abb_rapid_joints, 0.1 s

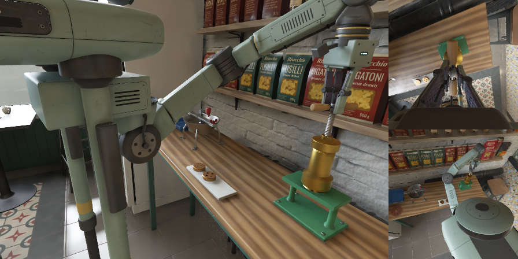R joints 1 119 69 74 65 115 126, 588 -353 334, 1 0 -100, -53 -85 0, 16. Torso joints 608. Base. Camera -16 -515 451, 63 70 -34, 75 -66 2
MoveAbsJ [0.8,118.9,69.1,74.4,65.4,115.5,125.9], vmax, fine, tool0;
g_MoveTo 16.3;
Set_torso [607.6];
Set_base [0.0,0.0,0.0];

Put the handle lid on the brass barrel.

MoveAbsJ [0.8,118.9,69.0,74.3,65.4,115.6,126.6], vmax, fine, tool0;
g_MoveTo 7.8;
Set_base [-0.1,0.0,0.0];
